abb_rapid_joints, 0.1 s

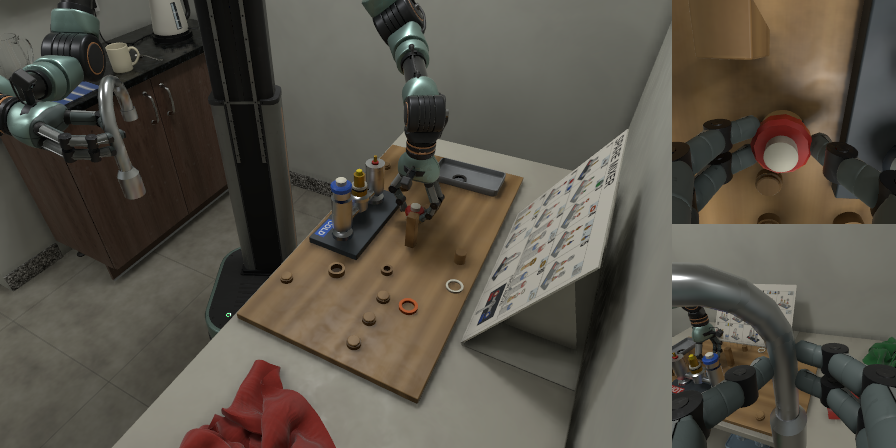R joints 30 3 74 81 -85 14, 606 -31 367, 14 97 -17, 99 -15 0, 13, tips 0 -15 144, 12 15 145, -12 14 145. L joints -7 38 85 39 -79 58, 378 469 56, 0 -1 -100, -48 -88 1, 34, tips 0 25 144, 12 -25 146, -12 -26 146. Torso joints 930. Base. Camera 1230 348 717, -77 -5 -64, -4 100 -3
T_ROB_R: MoveAbsJ [29.7,3.0,73.6,81.2,-85.0,14.2], vmax, fine, tool0;
T_ROB_R: g_MoveTo 12.5;
T_ROB_R: Set_thumb [0.0,-15.0,143.6];
T_ROB_R: Set_index [11.5,14.7,145.5];
T_ROB_R: Set_middle [-11.5,14.5,145.4];
T_ROB_L: MoveAbsJ [-6.6,37.7,84.8,38.6,-79.2,58.0], vmax, fine, tool0;
T_ROB_L: g_MoveTo 33.7;
T_ROB_L: Set_thumb [0.0,25.5,144.3];
T_ROB_L: Set_index [11.5,-24.9,145.9];
T_ROB_L: Set_middle [-11.5,-25.8,145.9];
Set_torso [929.9];
Set_base [0.0,0.0,0.0];

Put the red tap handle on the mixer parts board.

T_ROB_R: MoveAbsJ [29.6,3.0,73.8,81.2,-85.1,14.4], vmax, fine, tool0;
T_ROB_R: g_MoveTo 0.0;
T_ROB_R: Set_thumb [0.0,16.3,125.4];
T_ROB_R: Set_index [11.5,-13.9,130.9];
T_ROB_R: Set_middle [-11.5,-15.4,129.4];
T_ROB_L: MoveAbsJ [-6.0,36.3,82.4,37.0,-77.4,56.7], vmax, fine, tool0;
T_ROB_L: g_MoveTo 18.8;
T_ROB_L: Set_thumb [0.0,-11.9,124.7];
T_ROB_L: Set_index [11.5,5.4,133.8];
T_ROB_L: Set_middle [-11.5,6.1,132.9];
Set_base [0.1,-0.1,0.0];
